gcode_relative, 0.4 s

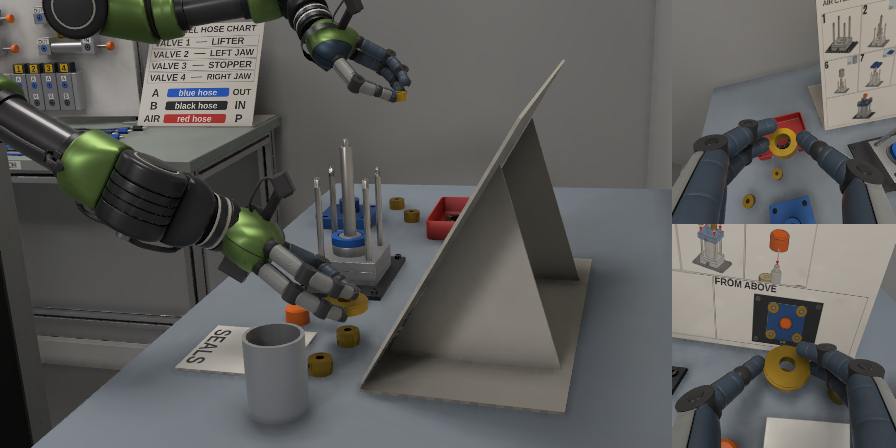R 584 -198 55, 87 1 -50, 10 -98 17, 36, tips 0 -27 145, 12 20 145, -12 31 147. L 551 221 217, 82 -7 -57, -23 -95 -21, 22, tips 0 21 145, 12 -15 146, -12 -21 147. Base. Camera 836 -1016 387, -29 92 -28, 96 28 -5

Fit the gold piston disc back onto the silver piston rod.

T1 G91 G1 X-2.8 Y5.0 Z22.3 A0.0 B0.0 C0.0 S21.1
T2 G91 G1 X0.0 Y0.0 Z0.0 A0.0 B0.0 C0.0 S7.1
